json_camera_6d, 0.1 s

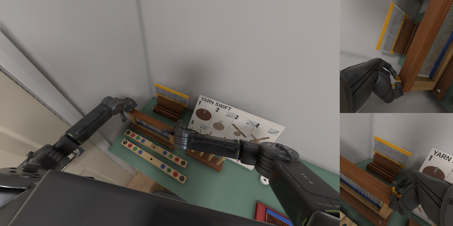R 21 96 701, -33 43 84, 41 -74 54, 2, tips 16 28 91, 16 48 92, 5 38 53, -9 36 48, -18 35 43. L -236 -22 784, -27 35 90, -67 60 -44, 2, tips 14 -28 91, 16 -48 92, 6 -38 53, -8 -36 47, -19 -35 43. Base. Head 12 54. Camera 784, 0 -59 -81
{"right": {"position": [0.021, 0.096, 0.701], "rotation": [-0.852, -0.518, -0.072, 0.405, -0.740, 0.536], "gripper": 0.002, "thumb": [0.016, 0.028, 0.091], "index": [0.016, 0.048, 0.092], "middle": [0.005, 0.038, 0.053], "ring": [-0.009, 0.036, 0.048], "little": [-0.018, 0.035, 0.043]}, "left": {"position": [-0.236, -0.022, 0.784], "rotation": [0.689, 0.722, -0.070, -0.672, 0.599, -0.435], "gripper": 0.002, "thumb": [0.014, -0.028, 0.091], "index": [0.016, -0.048, 0.092], "middle": [0.006, -0.038, 0.053], "ring": [-0.008, -0.036, 0.047], "little": [-0.019, -0.035, 0.043]}, "base": [0.000, 0.000, 0.000], "head": [0.209, 0.942]}

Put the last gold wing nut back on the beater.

{"right": {"position": [0.020, 0.096, 0.700], "rotation": [-0.843, -0.533, -0.070, 0.421, -0.736, 0.531], "gripper": 0.004, "thumb": [0.016, 0.027, 0.091], "index": [0.015, 0.050, 0.092], "middle": [0.005, 0.038, 0.053], "ring": [-0.009, 0.037, 0.047], "little": [-0.018, 0.035, 0.043]}, "left": {"position": [-0.238, -0.022, 0.785], "rotation": [0.671, 0.738, -0.071, -0.688, 0.585, -0.430], "gripper": 0.003, "thumb": [0.015, -0.027, 0.091], "index": [0.018, -0.049, 0.092], "middle": [0.006, -0.038, 0.053], "ring": [-0.008, -0.036, 0.048], "little": [-0.018, -0.035, 0.043]}, "base": [0.000, 0.000, 0.000], "head": [0.210, 0.942]}
